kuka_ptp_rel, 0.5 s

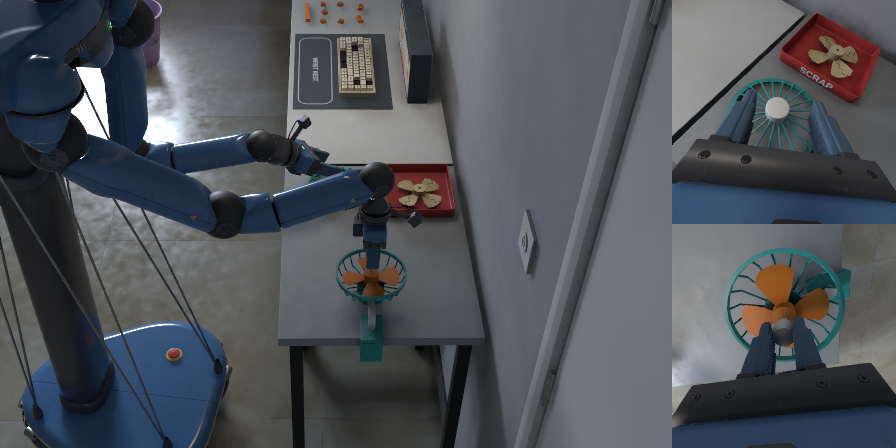R joints -19 46 58 0 -104 -168, 649 -15 893, 0 0 -100, 13 -99 0, 25. L joints 8 -13 115 -29 -53 -145, 503 359 850, 68 48 -55, 58 -82 0, 62. Torso joints 640. Camera 730 -1404 2251, -9 74 -67, 99 13 1

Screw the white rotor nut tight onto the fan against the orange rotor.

R: PTP_REL {A1 -0.03, A2 -0.29, A3 -0.41, A4 -0.01, A5 0.70, A6 0.03}
R: GRIP(0.4)
L: PTP_REL {A1 0.76, A2 -0.13, A3 -0.09, A4 0.29, A5 0.45, A6 -0.30}
